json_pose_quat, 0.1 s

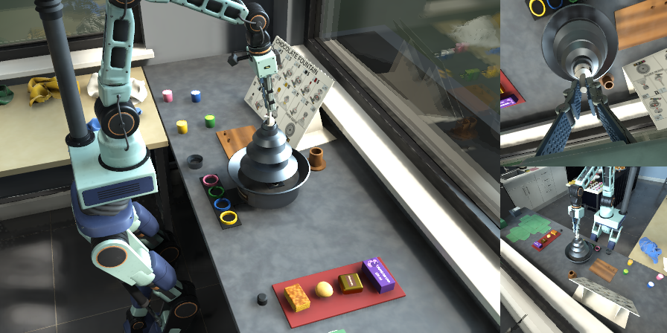R 477 -35 1105, 17 -1 -98, 7 100 0, 12. Base. Camera -76 -1336 1971, 28 74 -62, 94 -35 0
{"arm": {"position": [0.477, -0.035, 1.105], "rotation": [0.087, 0.035, 0.996, -0.001], "gripper": 0.012}, "base": [0.000, 0.000, 0.000]}

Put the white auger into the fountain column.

{"arm": {"position": [0.476, -0.036, 1.075], "rotation": [0.086, 0.036, 0.996, -0.002], "gripper": 0.000}}
